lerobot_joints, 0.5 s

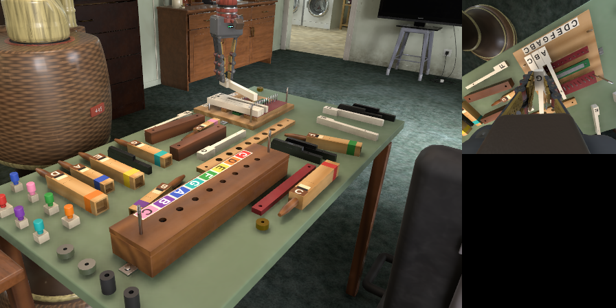R joints -31 19 36 93 -1 32 -107, 493 275 135, 1 -1 -100, 65 76 0, 21. Torso joints 265. Base. Camera 937 -888 468, -30 84 -44, 94 35 3
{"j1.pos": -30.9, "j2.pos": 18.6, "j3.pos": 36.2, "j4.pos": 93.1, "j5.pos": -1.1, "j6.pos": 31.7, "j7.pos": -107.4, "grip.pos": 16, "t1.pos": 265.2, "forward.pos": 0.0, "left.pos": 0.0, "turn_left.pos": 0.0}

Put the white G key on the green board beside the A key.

{"j1.pos": -38.2, "j2.pos": 23.5, "j3.pos": 35.8, "j4.pos": 88.4, "j5.pos": 0.0, "j6.pos": 31.5, "j7.pos": -124.9, "grip.pos": 9, "t1.pos": 265.2, "forward.pos": -0.1, "left.pos": 0.1, "turn_left.pos": 0.0}
